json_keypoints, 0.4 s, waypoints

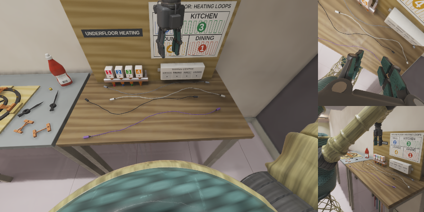R 619 -166 348, 0 -1 -100, 14 -99 1, 50. Base. Head -12 49. Camera 126 -17 595, 64 -14 -76, -22 -98 0
{"arm": {"points": [618.9, -164.9, 468.4, 614.6, -131.4, 348.1, 624.1, -200.6, 348.8]}, "base": [0.0, 0.0, 0.000], "head": [-0.217, 0.861]}

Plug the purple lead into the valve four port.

{"arm": {"points": [597.5, -33.4, 413.1, 585.1, -2.0, 292.9, 609.4, -66.6, 293.3]}, "head": [-0.215, 0.860]}
